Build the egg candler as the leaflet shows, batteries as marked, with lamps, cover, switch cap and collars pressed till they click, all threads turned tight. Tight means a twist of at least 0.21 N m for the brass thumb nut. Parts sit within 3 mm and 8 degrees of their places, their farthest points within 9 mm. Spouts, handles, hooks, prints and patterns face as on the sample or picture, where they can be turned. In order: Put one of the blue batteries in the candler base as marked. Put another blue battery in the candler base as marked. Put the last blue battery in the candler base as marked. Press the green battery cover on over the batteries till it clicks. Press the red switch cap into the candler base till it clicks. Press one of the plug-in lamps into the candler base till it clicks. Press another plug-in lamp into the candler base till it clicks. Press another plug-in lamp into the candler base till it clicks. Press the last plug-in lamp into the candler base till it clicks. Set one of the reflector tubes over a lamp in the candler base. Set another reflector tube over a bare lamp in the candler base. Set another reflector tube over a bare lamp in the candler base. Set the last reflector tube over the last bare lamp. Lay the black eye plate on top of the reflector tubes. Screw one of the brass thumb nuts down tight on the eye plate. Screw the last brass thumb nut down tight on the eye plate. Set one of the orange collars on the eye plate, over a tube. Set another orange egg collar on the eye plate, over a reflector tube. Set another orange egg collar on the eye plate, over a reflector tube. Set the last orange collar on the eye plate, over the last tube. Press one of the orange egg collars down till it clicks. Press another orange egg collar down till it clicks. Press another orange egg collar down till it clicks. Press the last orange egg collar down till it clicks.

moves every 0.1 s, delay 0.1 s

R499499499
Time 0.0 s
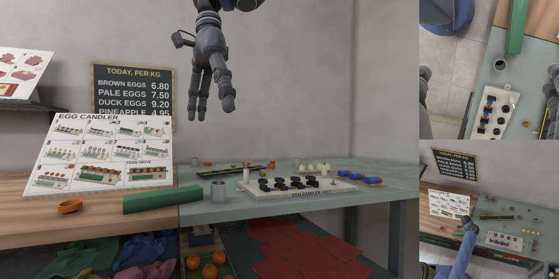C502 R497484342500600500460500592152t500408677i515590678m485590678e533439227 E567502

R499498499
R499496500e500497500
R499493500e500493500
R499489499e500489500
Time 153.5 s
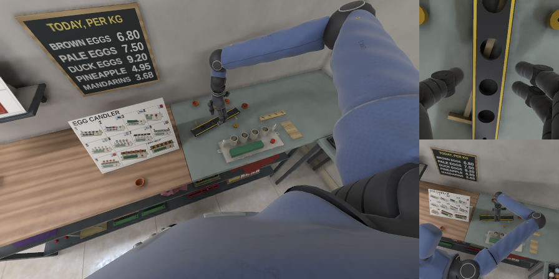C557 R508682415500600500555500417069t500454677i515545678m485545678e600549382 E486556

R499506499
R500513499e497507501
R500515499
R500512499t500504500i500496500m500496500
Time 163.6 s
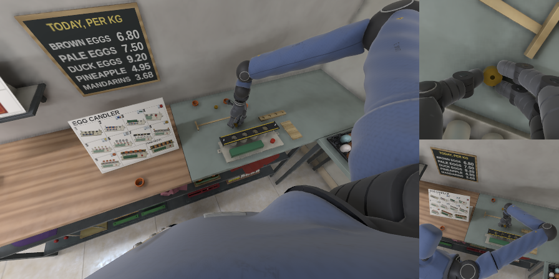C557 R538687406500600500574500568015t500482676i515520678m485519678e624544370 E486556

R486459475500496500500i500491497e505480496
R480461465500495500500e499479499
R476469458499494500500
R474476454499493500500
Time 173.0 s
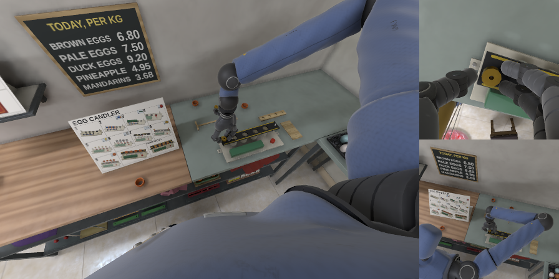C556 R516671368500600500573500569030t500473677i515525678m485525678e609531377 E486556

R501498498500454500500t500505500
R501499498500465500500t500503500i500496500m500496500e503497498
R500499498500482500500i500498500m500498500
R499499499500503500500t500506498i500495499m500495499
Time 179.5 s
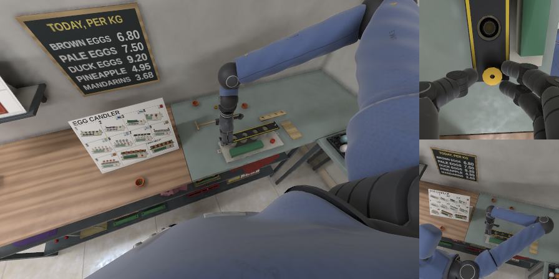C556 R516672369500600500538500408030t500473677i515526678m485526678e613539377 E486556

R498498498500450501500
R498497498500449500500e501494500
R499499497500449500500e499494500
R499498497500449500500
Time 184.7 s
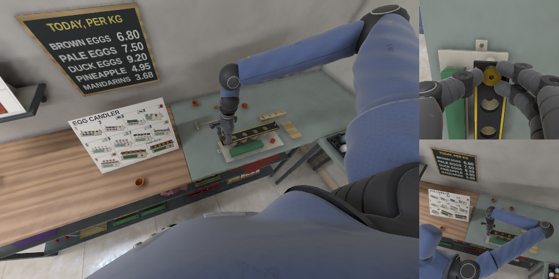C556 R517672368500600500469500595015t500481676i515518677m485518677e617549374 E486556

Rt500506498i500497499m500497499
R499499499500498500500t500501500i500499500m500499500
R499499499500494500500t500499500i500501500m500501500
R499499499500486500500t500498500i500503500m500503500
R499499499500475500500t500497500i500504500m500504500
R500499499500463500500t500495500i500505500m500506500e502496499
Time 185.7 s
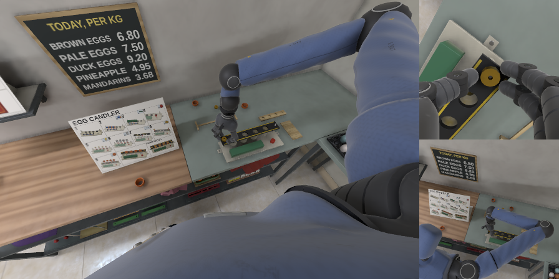C556 R517672368500600500411500545030t500473676i515525678m485526678e617547375 E486556

R500499500500452500500
R499499500500452500500e500493500
R499499500500451500500
R499498500500452500500
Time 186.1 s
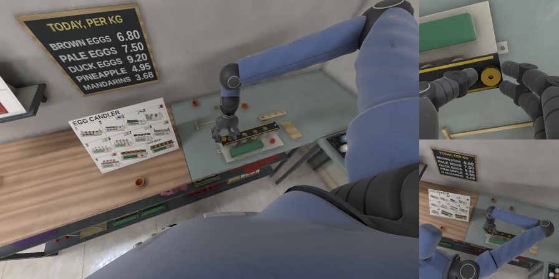C556 R517672369500600500403500477031t500473677i515525678m485526678e616544375 E486556

R499498500500452500500e499495500
R498499500500451500500
R498499500501452500500
R499499499500452500500e499495500
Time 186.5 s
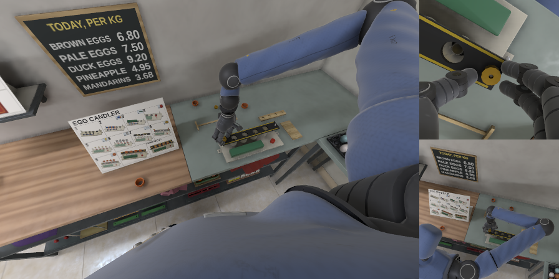C556 R517672369500600500441500419031t500473677i515525678m485526678e615543376 E486556

R498499499500450500500
R497498499500450500500
R498499499500449500500e500496500
R498498499500450500500
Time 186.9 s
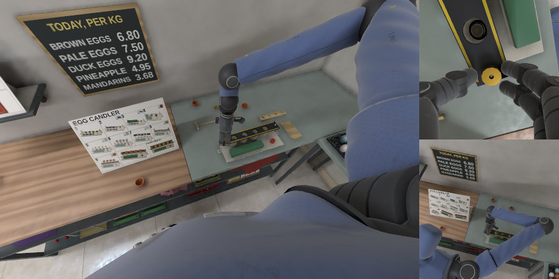C556 R517672369500600500509500400031t500473677i515525678m485526678e613540376 E486556

R498499498500450500500e497493501
R498499497500450500500
R498498498500449500500
R499499497500449500500e501496499
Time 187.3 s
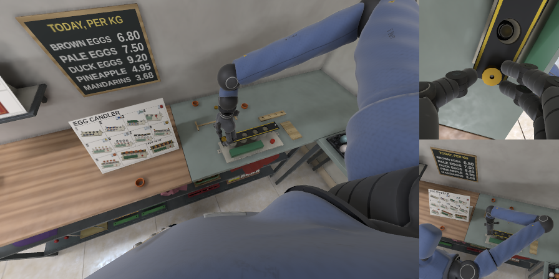C556 R516673369500600500574500433031t500473677i515525678m485526678e611538377 E486556

R499498498500449500500
R499498497500450500500e499493500
R499498497500450500500
R499499497500449500500e499494500
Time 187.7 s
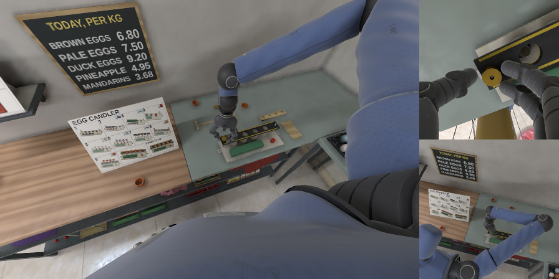C556 R516672368500600500600500500031t500473677i515525678m485526678e610535377 E486556

R500499498500450500500
R500498498500452500500e500494499
R500499497499451500500t500505500i500496500m500496500
R500499498499451500500
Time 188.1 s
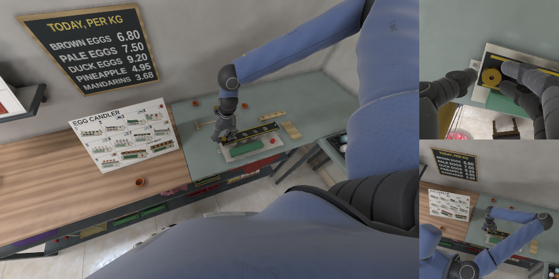C556 R516672368500600501574500567031t500473677i515525678m485526678e608532378 E486556

R501498498500454500500t500505500i500496500e503495498
R501498498500463500500t500504500i500496500m500496500
R500498498500476500500t500502499i500499500m500499500
R499499499500497500500t500505498i500497499m500497499
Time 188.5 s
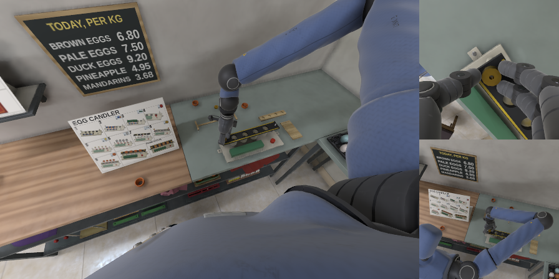C556 R517672367500600500524500597020t500479677i515521678m485522678e608529377 E486556

R498499499500517500500t500509497i500493498m500494498e504502499
R498499499500534500500t500511496i500492497m500492497
R498499499500544500500t500509497e504506499
R498499500500548500500t500509497i500493498m500492498
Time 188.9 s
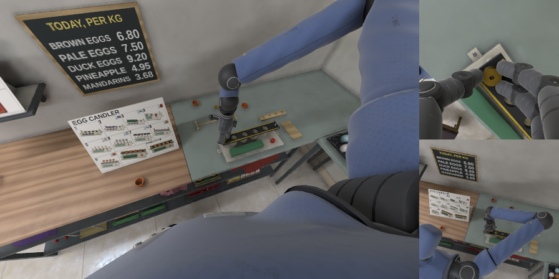C556 R516671368500600500552500586016t500482675i515519677m485520677e609531377 E486556

R498499500500548500500
R499498500501549500500m500492498e506508498
R499499500501548499500
R499499500500548499500
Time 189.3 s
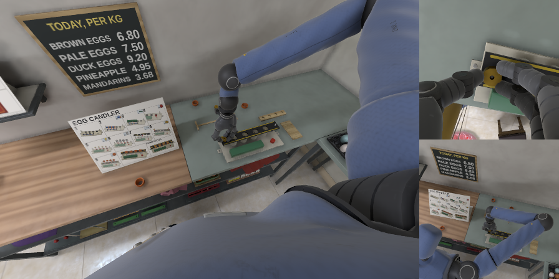C556 R516672368499600500595500531015t500481676i515519677m485520677e610534377 E486556

R499499500500549500500e507508498
R499499500500550500500
R500499500501551500500e506506498
R500499500501551500500
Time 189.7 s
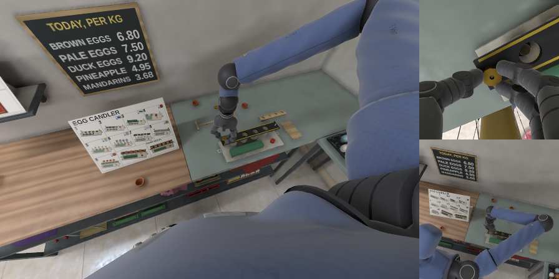C556 R516672369500600500592500461015t500482676i515519677m485520677e611537377 E486556

R500499500500551500500
R500499499500551500500e505506498
R500499499500551500500
R500499499500551500500
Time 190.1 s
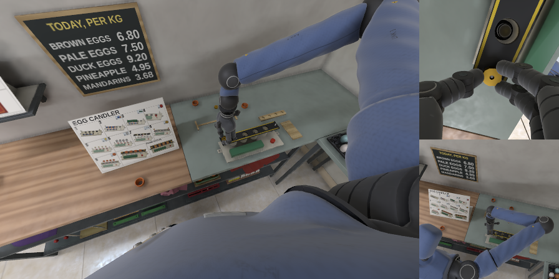C556 R516672369499600500541500409015t500481676i515519677m485519677e613539376 E486556

R500499499500549500500t500508497i500494498m500494498
R500499498500549499500t500507497e503506499
R500499498500549499500
R499499498500548500500t500508497
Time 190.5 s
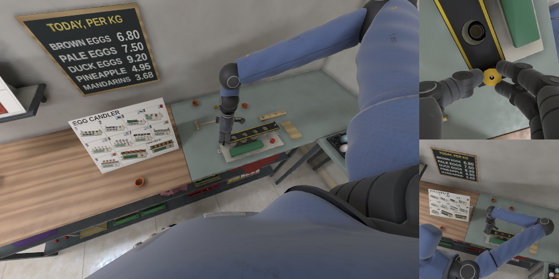C556 R517673369500600500470500405015t500481676i515519677m485519677e614543376 E486556

R500499498501548500500e506508497
R500499498501549500500t500509497i500493498m500494498
R499498498500549500500e504504498
R499499498500549500500
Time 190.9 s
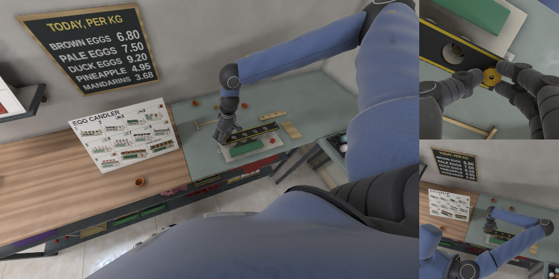C556 R517672369500600501421500439015t500481676i515518677m485519677e616544375 E486556

R499499498500548500500
R499499497500549500500i500494498
R499499497500548500500t500508497i500495498m500495498
R498499498500549500500
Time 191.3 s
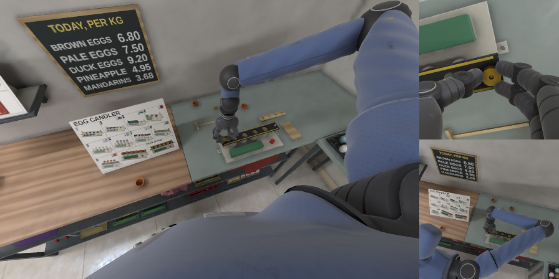C556 R518673368500600500401500515015t500481676i515518678m485518677e617549375 E486556

R498499498501549500500t500507497i500496498m500496498
R498499498501549500500m500496499e501500500
R498499498500548500500t500510497i500494498m500495499
R498498498500541500500m500494498
